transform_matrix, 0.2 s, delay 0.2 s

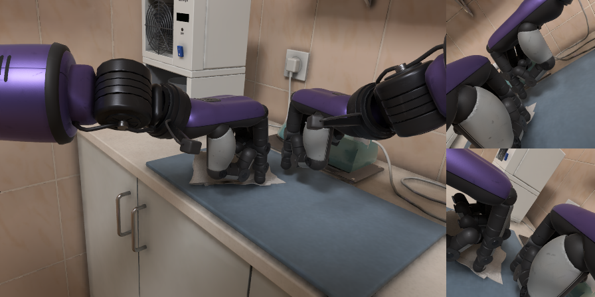R 924 -362 890, 36 21 -91, 87 26 41, 0, tips 37 77 141, 30 82 217, 11 76 130, -17 70 116, -39 68 105. L 869 -290 873, 30 -37 -88, -66 59 -47, 0, tips 37 -77 140, 30 -87 219, 10 -76 130, -18 -70 115, -39 -68 104. Camera 169 -255 1204, 93 5 -37, 8 -99 7
right matrix: -0.325 0.874 0.362 0.924 0.941 0.262 0.213 -0.362 0.091 0.410 -0.908 0.890; gripper: 0.000; thumb: 0.037 0.077 0.141; index: 0.030 0.082 0.217; middle: 0.011 0.076 0.130; ring: -0.017 0.070 0.116; little: -0.039 0.068 0.105
left matrix: -0.690 -0.659 0.299 0.869 -0.721 0.589 -0.366 -0.290 0.065 -0.468 -0.881 0.873; gripper: 0.000; thumb: 0.037 -0.077 0.140; index: 0.030 -0.087 0.219; middle: 0.010 -0.076 0.130; ring: -0.018 -0.070 0.115; little: -0.039 -0.068 0.104

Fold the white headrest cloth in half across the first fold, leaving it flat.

right matrix: -0.324 0.874 0.362 0.916 0.942 0.262 0.212 -0.344 0.090 0.410 -0.908 0.884; thumb: 0.037 0.077 0.140; index: 0.029 0.084 0.219; middle: 0.010 0.076 0.130; ring: -0.018 0.071 0.116
left matrix: -0.690 -0.659 0.299 0.869 -0.721 0.589 -0.366 -0.291 0.065 -0.468 -0.881 0.873; thumb: 0.037 -0.078 0.141; index: 0.030 -0.085 0.219
